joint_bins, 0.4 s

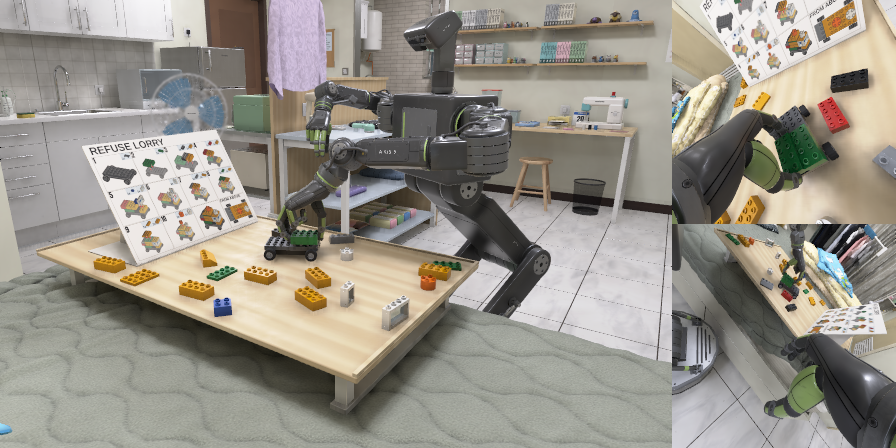R joints 86 122 -70 135 125 -70 -37, 231 -357 282, 0 0 -100, 64 77 0, 76, tips 15 1 124, 24 93 126, 7 93 125, -10 40 66, -21 39 59. L joints 87 47 -93 104 68 -53 31, 528 140 168, 0 1 -100, -85 53 1, 58, tips 16 -7 124, 24 -81 125, 7 -80 125, -10 -43 56, -22 -42 51. Torso joints 303. Base. Camera 965 1145 529, -44 -85 -29, -89 46 0

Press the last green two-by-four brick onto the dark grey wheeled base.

128 128 128 128 128 128 128 202 128 128 128 128 128 128 128 128 128 128 128 128 128 128 128 126 128 127 128 125 130 129 114 128 128 128 128 128 128 128 128 128 128 128 128 128 128 128 128 128 128 128
